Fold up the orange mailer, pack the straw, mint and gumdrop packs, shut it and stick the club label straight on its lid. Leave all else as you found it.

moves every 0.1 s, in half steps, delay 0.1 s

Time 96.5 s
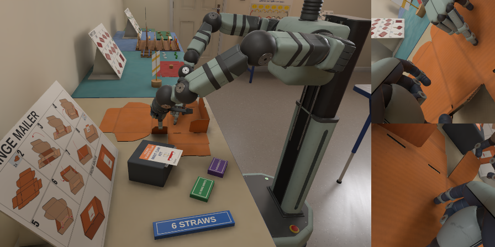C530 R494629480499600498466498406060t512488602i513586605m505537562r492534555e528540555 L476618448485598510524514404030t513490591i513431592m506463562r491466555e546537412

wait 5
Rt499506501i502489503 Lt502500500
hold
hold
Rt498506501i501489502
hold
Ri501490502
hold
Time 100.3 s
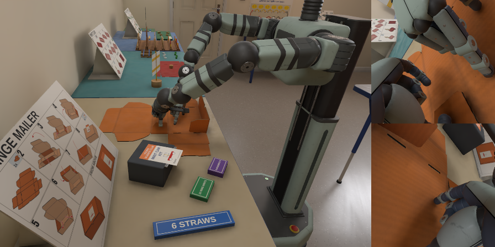C530 R494629480499600498466498406060t513489602i513586605m505537562r492534555e528540555 L475629472485598510524513404029t512489591i513431592m506463562r491466555e541546427

L504426436
L509424424t501501500
L523444422502504498500
L543464423500508496500
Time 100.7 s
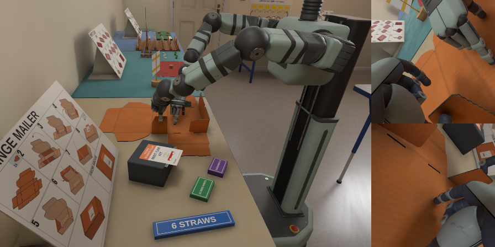C530 R494629480499600498466498406060t513489602i513586605m505537562r492534555e528540555 L477615457485598511523514404030t513490591i513431592m506463562r491466555e545533416

L561484425501510492500
L573496424501512490500e535476445
L577504424501514490500e537482449
L577504424499514490500e534484455
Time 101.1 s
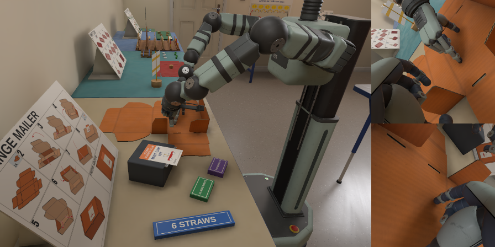C530 R494629480499600498466498406060t513489602i513585605m505537562r492534555e528540555 L492613440492599512516513402030t513490591i513431592m506463562r491466555e552527405

L571514426499512492500
L567530427499510492500
L551556440501508492500
L528584458
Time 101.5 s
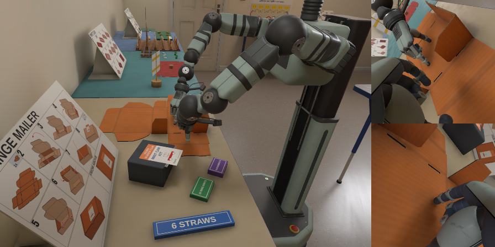C530 R494629480499600498466498406060t512489602i513585605m505537562r492534555e528540555 L505619424498599512509513401030t513490591i513431592m506463562r491466555e557529397

L508584477498502498500
L500560498
L497532514
L498512520
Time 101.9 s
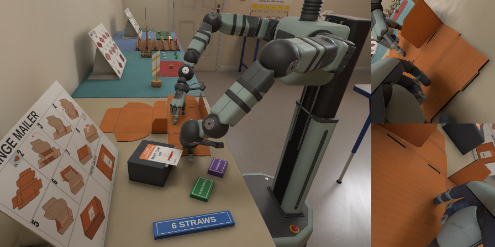C530 R494629480499600498466498406060t513489602i513585605m505537562r492534555e528540555 L506632422499599512508512401030t513490591i513431592m506463562r491466555e555540397

L500506524
L498506526
Ri501489502 L498502522
L501496512
